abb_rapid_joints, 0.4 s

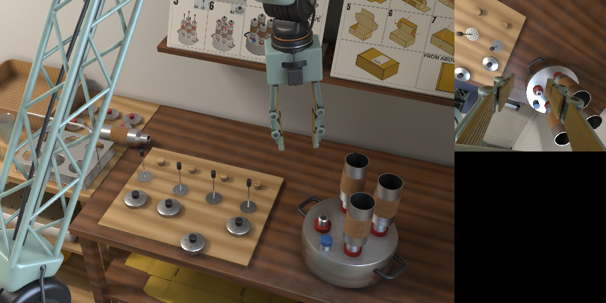R joints 23 27 105 -12 50 -33, 667 -325 290, -7 -15 -99, 32 -94 12, 68. Torso joints 72. Camera -392 -537 1145, 72 27 -64, 34 -94 0
MoveAbsJ [22.6,26.7,104.6,-12.3,49.7,-32.9], vmax, fine, tool0;
g_MoveTo 67.8;
Set_torso [71.9];

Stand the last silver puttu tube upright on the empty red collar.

MoveAbsJ [11.8,27.0,109.3,-20.3,48.2,-28.9], vmax, fine, tool0;
g_MoveTo 70.2;
